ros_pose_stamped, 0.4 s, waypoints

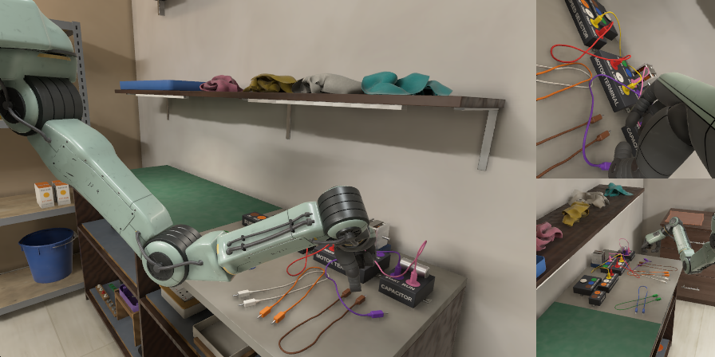R 550 -473 87, 28 -14 -95, 82 56 16, 13, tips 22 34 129, 23 79 131, 8 52 89, -13 49 80. Base. Camera -25 -810 468, 65 72 -25, 75 -66 3
pose: {position: {x: 0.5505, y: -0.4734, z: 0.0874}, orientation: {x: 0.471, y: 0.868, z: 0.007, w: 0.158}}
gripper: {position: 0.0128}
thumb: {thumb_x: 0.0220, thumb_y: 0.0337, thumb_z: 0.1289}
index: {index_x: 0.0231, index_y: 0.0789, index_z: 0.1309}
middle: {middle_x: 0.0079, middle_y: 0.0522, middle_z: 0.0895}
ring: {ring_x: -0.0133, ring_y: 0.0485, ring_z: 0.0797}
base: {forward: 0.0000, left: 0.0000, turn_left: 0.000}

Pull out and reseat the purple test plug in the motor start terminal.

pose: {position: {x: 0.5563, y: -0.4949, z: 0.0643}, orientation: {x: 0.309, y: 0.875, z: -0.088, w: 0.362}}
gripper: {position: 0.0112}
thumb: {thumb_x: 0.0220, thumb_y: 0.0333, thumb_z: 0.1284}
index: {index_x: 0.0231, index_y: 0.0761, index_z: 0.1304}
middle: {middle_x: 0.0078, middle_y: 0.0522, middle_z: 0.0896}
ring: {ring_x: -0.0134, ring_y: 0.0484, ring_z: 0.0794}
